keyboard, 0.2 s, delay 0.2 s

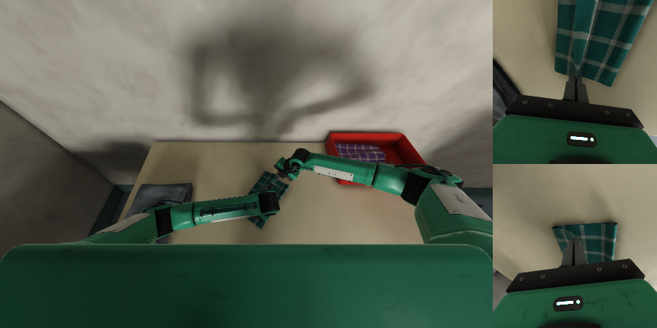R 164 748 455, -28 94 19, 75 34 -57, 2. L 18 748 264, -28 94 18, 75 33 -57, 3. Base. Head 0 54. Camera 816, 0 82 58, 100 0 0

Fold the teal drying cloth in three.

R> d5 f10 s4 i1 j1 x1 L> d5 f9 s4 i1 j1 x2
